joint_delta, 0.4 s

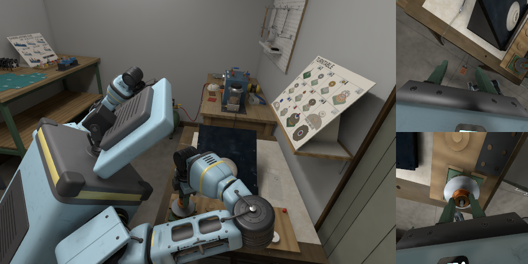R joints 144 36 -96 127 105 -85 105, 390 -116 95, 0 0 -100, -27 -96 0, 32. L joints 122 52 -38 115 93 -115 35, 484 272 280, 38 -19 -91, -42 -91 1, 65. Torso joints 261. Base. Camera 26 -569 756, 58 64 -51, 77 -63 8

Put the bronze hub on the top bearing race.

R490498480506478517506490 L497501500501499502500500 T501 B500500500
